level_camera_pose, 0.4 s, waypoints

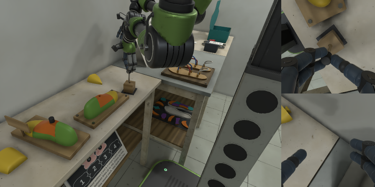R -107 289 1046, -50 86 11, -16 -21 96, 70, tips 0 -44 146, 12 43 147, -12 43 147. L -39 364 791, 5 99 -9, -51 10 85, 4, tips 0 11 144, 12 -10 146, -12 -10 146. Base. Camera 1312, 3 54 84, 100 -5 0
R473572512450586511484479596070t500500500i500500500m500500500 L490591448505599491449510585004t500500500i500500500m500500500 B500500500

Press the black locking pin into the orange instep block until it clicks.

R473572512451586511484479596070m500501500 L477581429514599492419516557000t500473484i500522489m500523488
